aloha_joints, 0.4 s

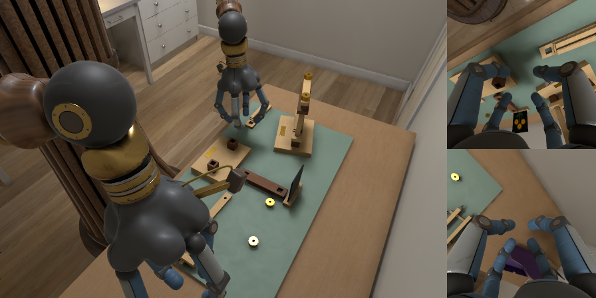R joints 93 42 -102 112 26 -81 119, 605 -460 288, 35 -15 -92, -16 -98 10, 42, tips 0 -31 179, 31 0 179, 0 31 179, -31 0 179. L joints 72 42 -131 104 25 -64 -19, 469 125 100, 19 -14 -97, -14 98 -16, 68, tips 0 44 179, 43 0 178, 0 -44 179, -43 0 179. Torso joints 683. Base. Camera 714 -577 720, -29 64 -72, 92 40 -2
[1.251, 0.725, -2.291, 1.823, 0.428, -1.115, -0.335, 0.35, 0.000, 0.044, 0.179, 0.043, 0.000, 0.178, 0.000, -0.044, 0.179, -0.043, 0.000, 0.179, 1.622, 0.738, -1.785, 1.948, 0.457, -1.420, 2.070, 0.21, 0.000, -0.031, 0.179, 0.031, 0.000, 0.179, 0.000, 0.031, 0.179, -0.031, 0.000, 0.179, 0.683, 0.000, 0.000, 0.000]

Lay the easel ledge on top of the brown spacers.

[1.462, 0.747, -2.361, 1.855, 0.298, -1.098, -0.151, 0.36, 0.000, 0.045, 0.179, 0.044, 0.000, 0.178, 0.000, -0.044, 0.179, -0.044, 0.000, 0.179, 1.619, 0.738, -1.784, 1.946, 0.456, -1.421, 2.070, 0.21, 0.000, -0.031, 0.180, 0.031, 0.000, 0.179, 0.000, 0.031, 0.179, -0.031, 0.000, 0.179, 0.683, 0.000, 0.000, 0.000]
